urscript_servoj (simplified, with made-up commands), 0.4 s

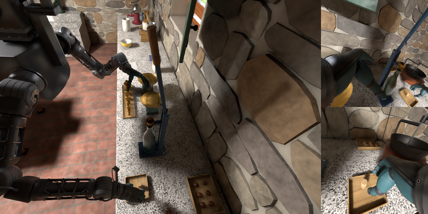R joints -16 61 1 92 56 -34 41, 498 -528 81, 18 33 -93, 87 -49 0, 48, tips 15 16 125, 21 78 125, 4 78 125, -12 79 122. L joints 23 13 -30 124 29 -67 60, 501 -47 360, 7 -79 -61, -99 2 -15, 96, tips 15 12 123, 21 -106 124, 4 -106 125, -13 -107 122. Torso joints 728. Base. Camera 538 -712 962, 11 65 -75, 99 -8 8
right: servoj([-0.2802, 1.0720, 0.0241, 1.6083, 0.9858, -0.5971, 0.7097])
right: rq_move(128)
right: set_thumb([0.015, 0.016, 0.125])
right: set_index([0.021, 0.078, 0.125])
right: set_middle([0.004, 0.078, 0.125])
right: set_ring([-0.012, 0.079, 0.122])
left: servoj([0.3988, 0.2287, -0.5206, 2.1599, 0.5009, -1.1740, 1.0538])
left: rq_move(0)
left: set_thumb([0.015, 0.012, 0.123])
left: set_index([0.021, -0.106, 0.124])
left: set_middle([0.004, -0.106, 0.125])
left: set_ring([-0.013, -0.107, 0.122])
set_torso([0.728])
set_base([0.000, 0.000, 0.0000])

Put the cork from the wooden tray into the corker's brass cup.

right: servoj([-0.1588, 0.9773, -0.0798, 1.5572, 0.8782, -0.6069, 0.7291])
right: rq_move(163)
right: set_thumb([0.015, 0.025, 0.125])
right: set_index([0.021, 0.069, 0.125])
right: set_middle([0.004, 0.069, 0.125])
right: set_ring([-0.012, 0.070, 0.122])
set_base([0.000, 0.000, 0.0001])
